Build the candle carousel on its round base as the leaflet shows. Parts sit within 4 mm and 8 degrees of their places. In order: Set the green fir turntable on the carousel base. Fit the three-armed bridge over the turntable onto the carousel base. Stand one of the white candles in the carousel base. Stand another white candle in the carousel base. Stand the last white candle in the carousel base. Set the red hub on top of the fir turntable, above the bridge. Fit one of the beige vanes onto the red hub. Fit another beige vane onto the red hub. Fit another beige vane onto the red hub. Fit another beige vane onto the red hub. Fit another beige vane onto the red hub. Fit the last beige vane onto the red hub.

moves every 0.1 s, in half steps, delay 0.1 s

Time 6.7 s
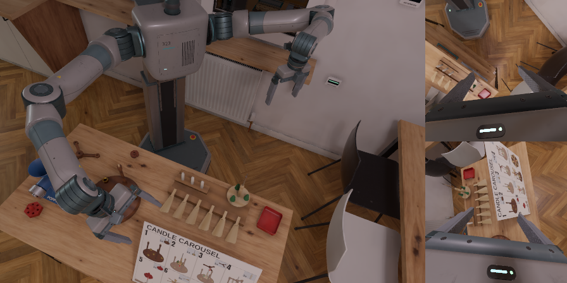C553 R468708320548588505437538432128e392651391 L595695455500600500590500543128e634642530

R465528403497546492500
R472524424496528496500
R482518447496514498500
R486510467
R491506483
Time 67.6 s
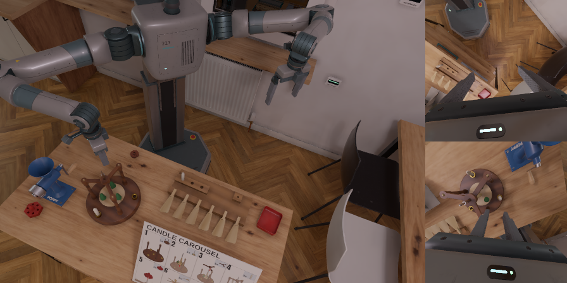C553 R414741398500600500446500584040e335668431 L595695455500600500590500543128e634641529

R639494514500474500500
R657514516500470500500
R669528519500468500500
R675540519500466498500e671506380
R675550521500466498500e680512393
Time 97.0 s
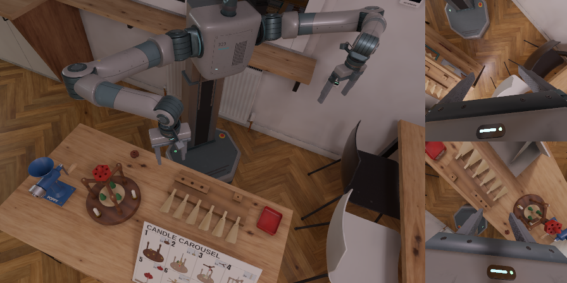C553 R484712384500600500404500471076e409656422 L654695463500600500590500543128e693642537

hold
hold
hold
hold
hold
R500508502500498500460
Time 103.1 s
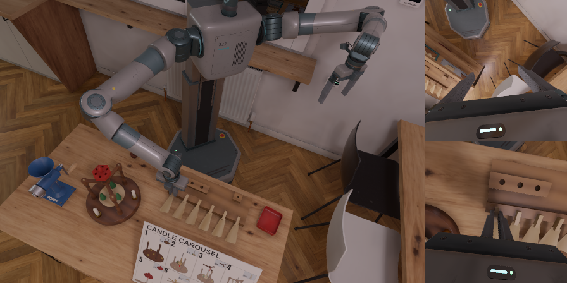C553 R485785384502600505592500462011e416679416 L654695463500600500590500543128e693642537

R496434500
R488404499498498500500e479462514
R478376494498494500500
R464354493498490500500
R455338491500484500500
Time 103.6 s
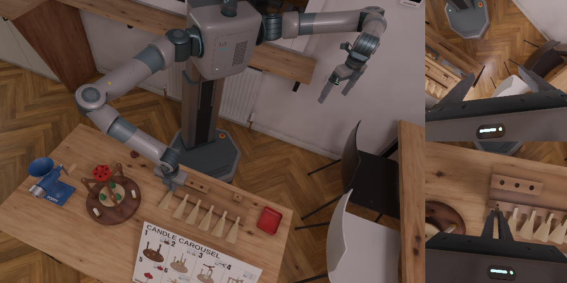C553 R484775384502600504592500462011e412674419 L654695463500600500590500543128e693642537

R445332488500480502500
R439330485500478502500
R429334483498476502500
R417338480498476502500
R401350477498474502500
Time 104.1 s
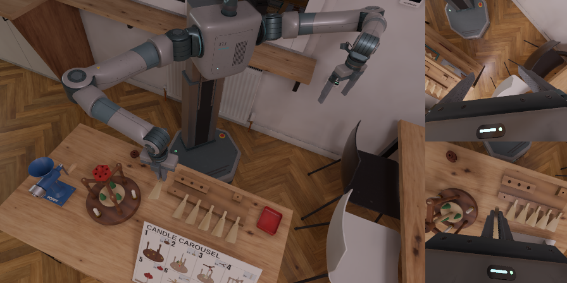C553 R473741381501600503597500474011e402666428 L654695463500600500590500543128e693642537

R386364471498476502500
R368384468498476502500
R354404463498476502500
R346428463498476502500
R346452463498478502500
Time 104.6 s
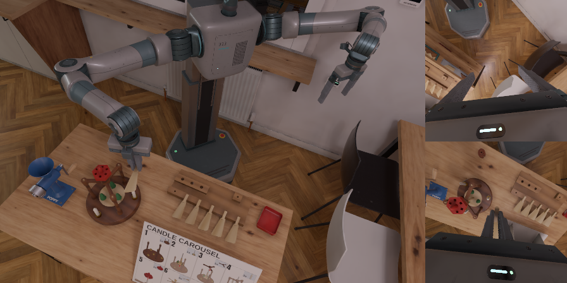C553 R450715375501600501600499491011e395664437 L654695463500600500590500543128e693642537

R360476466498482502500
R378496469498488502500
R405518477498492502500
R431536483
R457550491498496502500
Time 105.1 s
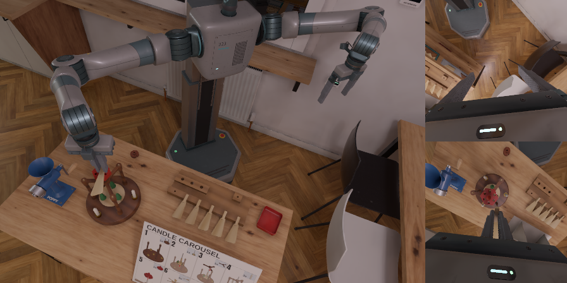C553 R424710368501600501600499502011e391665443 L654695463500600500590500543128e693642537

R476554496
R488550499
R496540502500500502500
R500526502
R502514504
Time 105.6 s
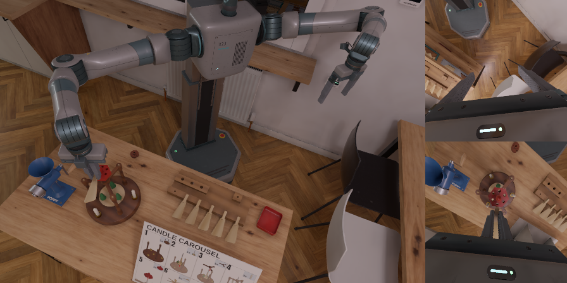C553 R418720367500600500600500504011e389667446 L654695463500600500590500543128e693642537

R502506502
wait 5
R502496504
hold
hold
R502496504
hold
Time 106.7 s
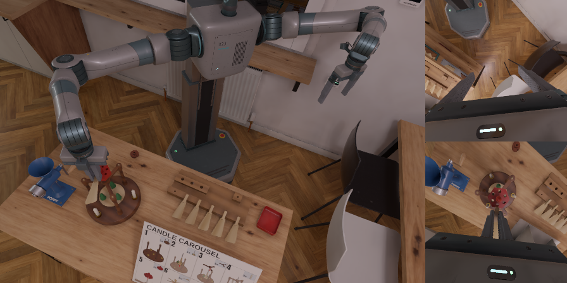C553 R418722367500600500600500504011e389667446 L654695463500600500590500543128e693642537

hold
R502498504
R501500508
R503502510
R503502514
R503504512
R501506510
R502508506
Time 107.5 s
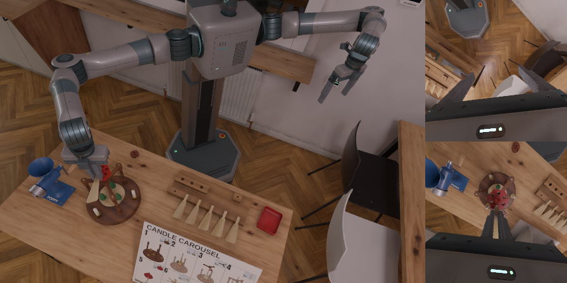C553 R419723368499600500600501504011e389667447 L654695463500600500590500543128e693642537

R500510504
R500512504
R500512502
R502512502
R502510502
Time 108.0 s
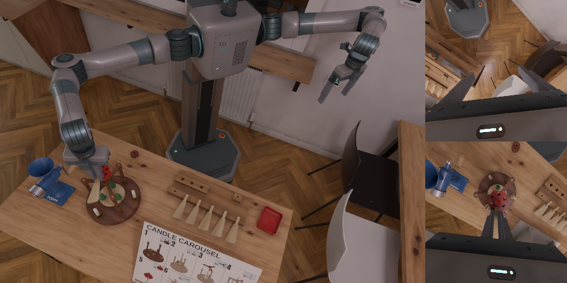C553 R419725369500600500600500504011e388668448 L654695463500600500590500543128e693642537

R502510504
R502510504
R500510504
hold
hold
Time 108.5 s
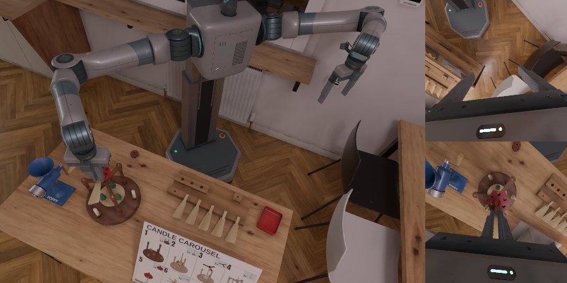C553 R419728369500600500600500504011e388668448 L654695463500600500590500543128e693642537

hold
R500498502
hold
hold
hold
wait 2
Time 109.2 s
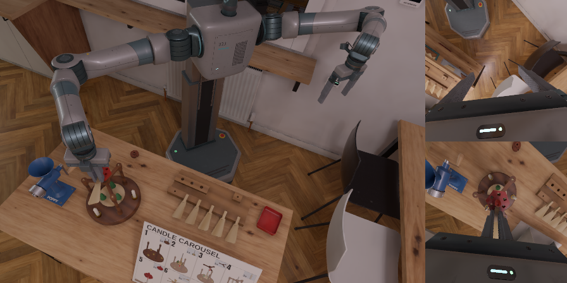C553 R419728369500600500600500504011e388668448 L654695463500600500590500543128e693642537

R502498502500500500517
hold
hold
hold
R500490504
R500480504
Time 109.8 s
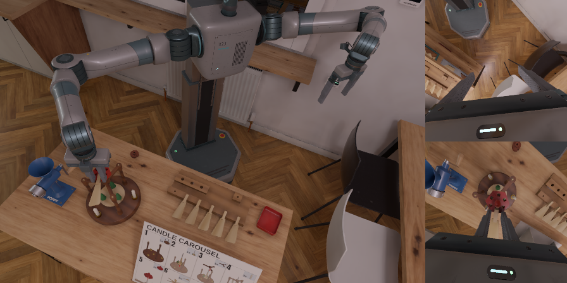C553 R419728369500600501600500504028e388668448 L654695463500600500590500543128e693642537

R500462504
R502444502
R508434503
R518436505
R536452507500502500500
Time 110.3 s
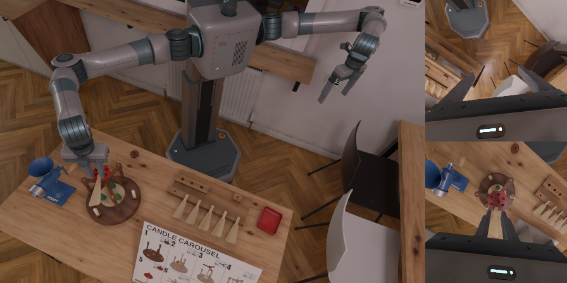C553 R419720369500600500600500504028e389667447 L654695463500600500590500543128e693642537

R559472510500504500500
R587496512500508500500
R611520516502512500500
R631546520502518500500
R643570523502522498500
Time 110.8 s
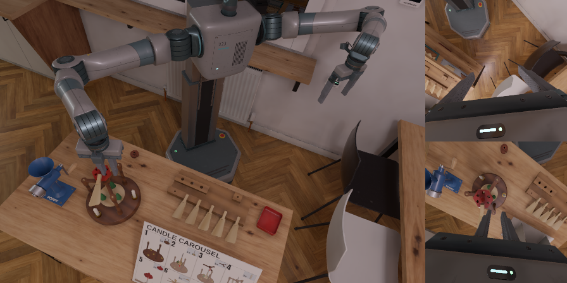C553 R433717370499600500600501499028e391666443 L654695463500600500590500543128e693642537

R647586523502524498500
R647598523502526498500e549506437
R645604521504526498500e557510430
R643608523504526498500e562514426
R641612520502526498500e570522425
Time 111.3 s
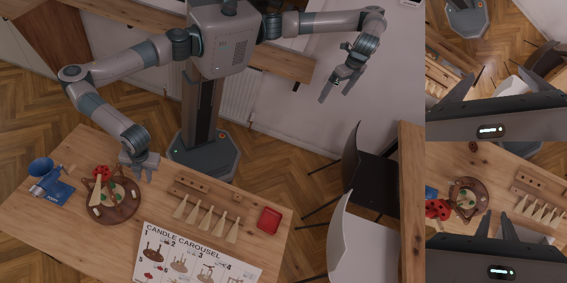C553 R461735373499600502598501483028e399667432 L654695463500600500590500543128e693641537

R639614520502528498500e580528422
R633614520502526496500e580534428
R627614519502524496500e588538428
R611608518500520496500
R593602515500514498500
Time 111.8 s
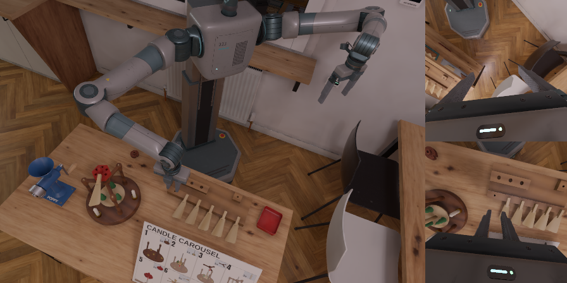C553 R485755376501600504594501467028e414672418 L654695463500600500590500543128e693642537

R567588511
R544576507500504498500
R524560506
R510544503
R502528502
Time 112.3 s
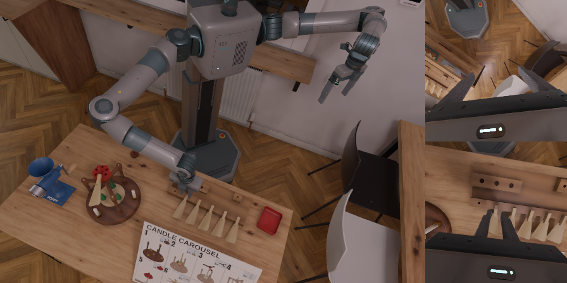C553 R499774378502600505592500461028e425680410 L654695463500600500590500543128e693641537

R500516502
hold
R500502502
hold
hold
hold
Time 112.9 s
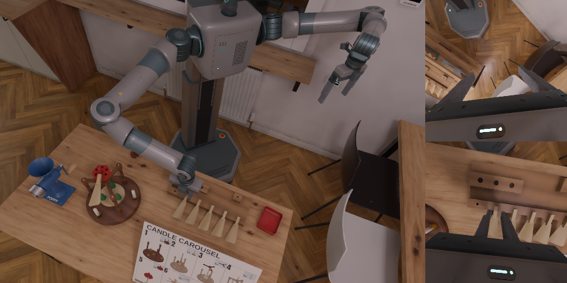C553 R499777378502600505592500461028e425682410 L654695463500600500590500543128e693641537

hold
hold
R498498502
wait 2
R498508502
R496516502498500502500
R496530500
R496538500
R498538502
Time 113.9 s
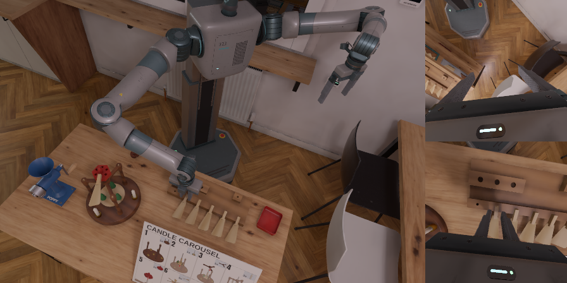C553 R499780378502600504592500461028e426683410 L654695463500600500590500543128e693641537

R498530502
hold
hold
hold
hold
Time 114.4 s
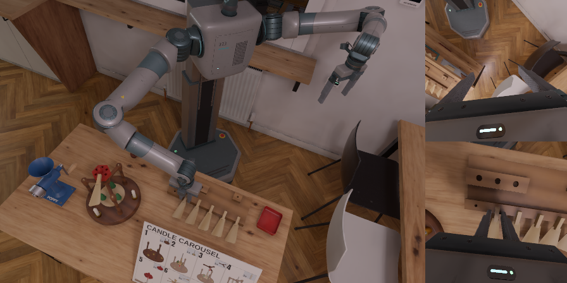C553 R498785378501600504592500461028e427685410 L654695463500600500590500543128e693641537

R500498502500500500480
hold
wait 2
R500496502
R500488502500500500496
R500472502
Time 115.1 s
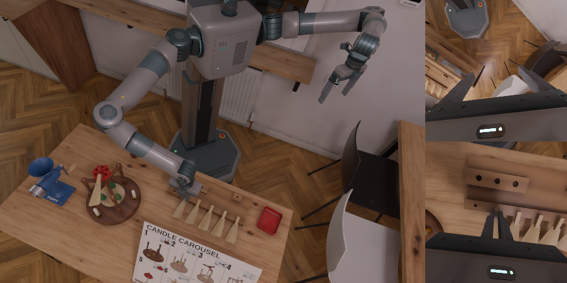C553 R499785378501600504592500461011e427685410 L654695463500600500590500543128e693641537

R496448502
R492422501
R474394500500504500500e465450515
R456370499500508500500
R434354497498516500500
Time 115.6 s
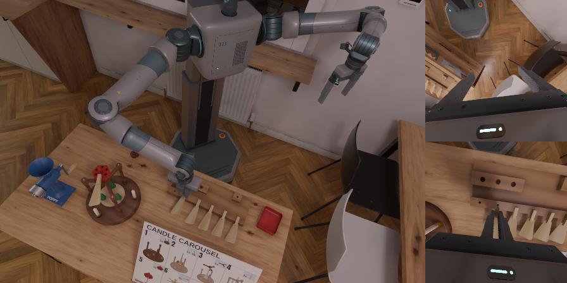C553 R497773378502600504592500460011e424681411 L654695463500600500590500543128e693641537

R418348496500520500500
R404348495498526502500
R396350494500528502500
R390354494500528502500
R386358494500528502500
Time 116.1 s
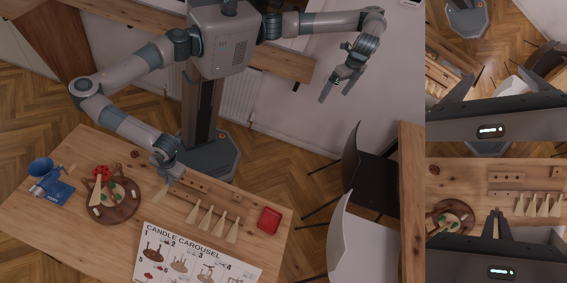C553 R480743376502600502585499447011e409670421 L654695463500600500590500543128e693641537

R380364495498528502500
R372370495498530502500
R362382494498530504500
R354394493500530504500
R344414490500530504500
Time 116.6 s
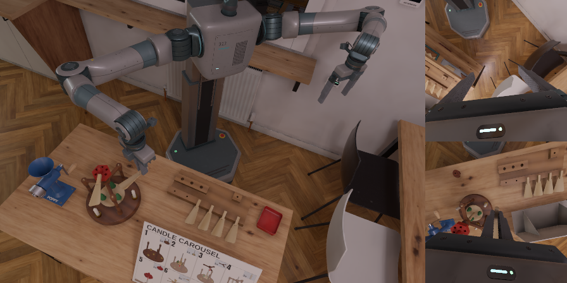C553 R458720375502600501574499433011e397665434 L654695463500600500590500543128e693642537

R338432490500528502500
R336456490498526502500
R342478490498524504500
R362502494498518504500
R384522493500514504500
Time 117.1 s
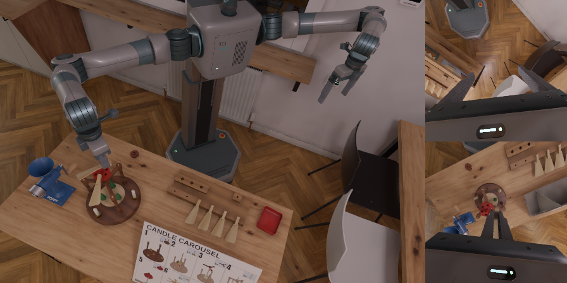C553 R424707373501600500559499419011e390666446 L654695463500600500590500543128e693642537

R416540496
R440552498
R466558499
R484556503
R494546504
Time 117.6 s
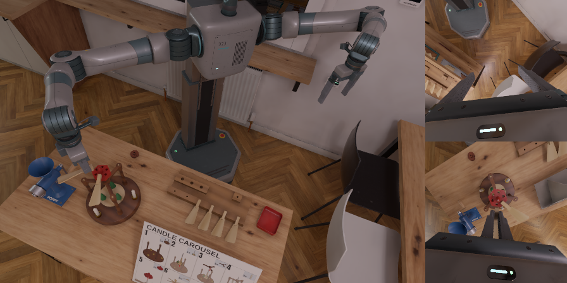C553 R410715372500600501555500417011e387667451 L654695463500600500590500543128e693642537

R500532502e496508504
R502520502e498508500
R502510502e498506498
Re498502498
hold
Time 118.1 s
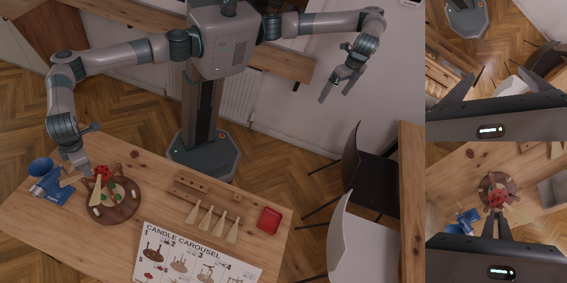C553 R409722372500600500555500417011e386668453 L654695463500600500590500543128e693642537

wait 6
R504496504
hold
hold
hold
hold
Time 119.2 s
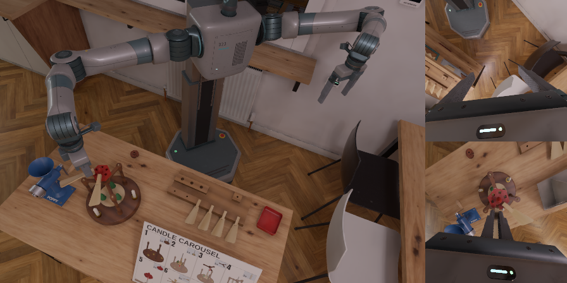C553 R410722372500600500555500417011e386668453 L654695463500600500590500543128e693642537

R502498502
R504500502
R504502502
R506502504
R506504504
R504506504
R502508504
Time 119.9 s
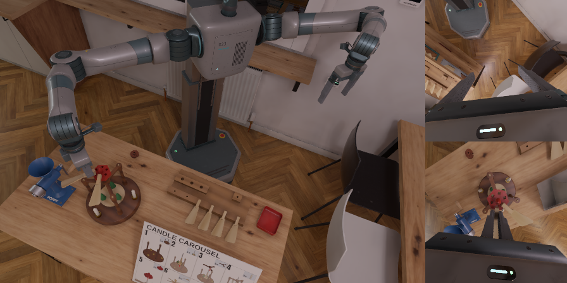C553 R410723372500600500555500417011e386668453 L654695463500600500590500543128e693642537

R502510504
R502512504
R502512502
R500512502
R500510502
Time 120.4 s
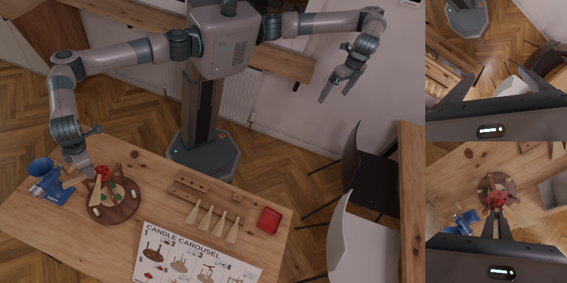C553 R411725372500600500555500417011e386668453 L654695463500600500590500543128e693642537

R500510504
R500510504
R502510504
hold
R502496502
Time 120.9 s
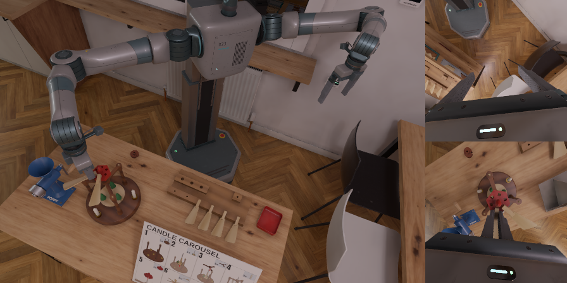C553 R410728372500600500555500417011e386668453 L654695463500600500590500543128e693642537

hold
hold
hold
hold
hold
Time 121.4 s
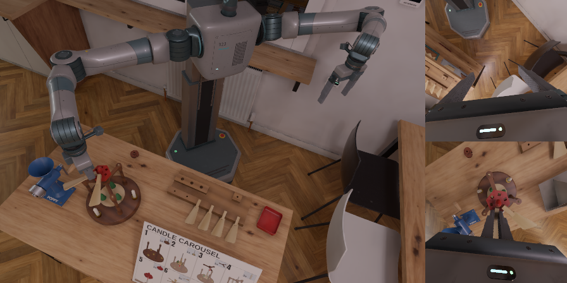C553 R411728372500600500555500417011e386668453 L654695463500600500590500543128e693642537

R500498502498500500517
R500498502
hold
hold
R502494504
R502482504
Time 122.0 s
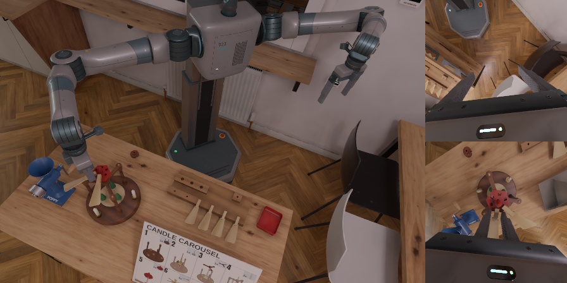C553 R410728372500600500555500417028e385668454 L654695463500600500590500543128e693642537

R502468504
R502448502
R506436502
R516434503
R534444503
